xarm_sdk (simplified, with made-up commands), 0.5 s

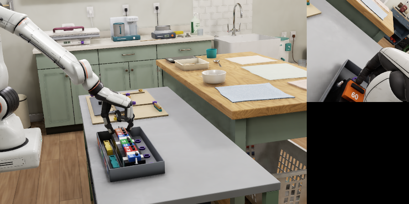R 518 -85 71, 2 -1 -100, 100 4 2, 29, tips 21 32 176, 21 102 178, 9 63 99, -13 57 91, -31 56 82. Base. Camera 338 -1584 605, 20 94 -27, 97 -23 -5
arm.set_servo_cartesian([518.1, -85.4, 70.8, 178.9, 0.6, 92.1])
arm.set_gripper_position(183)
arm.move_thumb(20.6, 31.8, 176.0)
arm.move_index(21.0, 101.9, 177.7)
arm.move_middle(9.1, 63.1, 99.3)
arm.move_ring(-13.3, 57.4, 90.9)
arm.move_little(-30.8, 55.9, 81.6)
base.move(0.0, 0.0, 0.0)

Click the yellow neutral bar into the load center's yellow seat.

arm.set_servo_cartesian([517.8, -85.1, 96.6, 178.9, 0.6, 92.1])
arm.set_gripper_position(185)
arm.move_thumb(20.9, 32.0, 176.0)
arm.move_index(21.0, 100.7, 177.6)
arm.move_middle(9.1, 63.0, 104.3)
arm.move_ring(-13.7, 57.5, 92.8)
arm.move_little(-30.3, 55.0, 84.6)
base.move(0.0, -0.1, 0.0)
